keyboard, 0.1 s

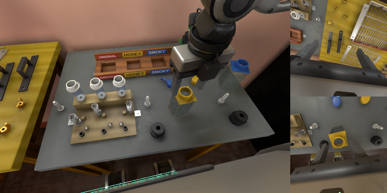R 112 277 215, 0 100 0, 96 0 28, 64. L -438 104 220, 0 100 0, -98 0 -20, 110. Base. Head -11 56. Camera 1210, 0 83 56, 100 0 0

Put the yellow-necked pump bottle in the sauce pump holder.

R> f10
